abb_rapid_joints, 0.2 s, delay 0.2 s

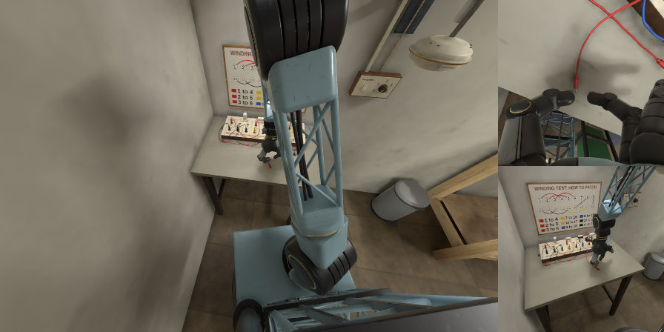R joints -28 27 -30 127 18 29 61, 566 2 65, 2 -8 -100, 26 -96 8, 20, tips 0 -22 157, 30 125 157, 0 20 160, -30 124 157. Torso joints 445. Base. Camera 13 195 787, 58 -7 -81, -12 -99 0
MoveAbsJ [-28.5,26.9,-29.9,127.3,17.6,29.3,61.1], vmax, fine, tool0;
g_MoveTo 19.6;
Set_thumb [0.0,-22.5,157.4];
Set_index [30.3,125.0,156.8];
Set_middle [0.0,20.4,160.1];
Set_ring [-30.3,124.1,157.3];
Set_torso [445.4];
Set_base [0.0,0.0,0.0];

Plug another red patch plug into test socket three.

MoveAbsJ [-27.7,27.9,-28.9,127.6,18.6,27.8,60.6], vmax, fine, tool0;
g_MoveTo 17.5;
Set_thumb [0.0,-21.4,157.0];
Set_index [30.3,124.3,157.3];
Set_middle [0.0,17.9,158.6];
Set_ring [-30.3,123.9,157.4];
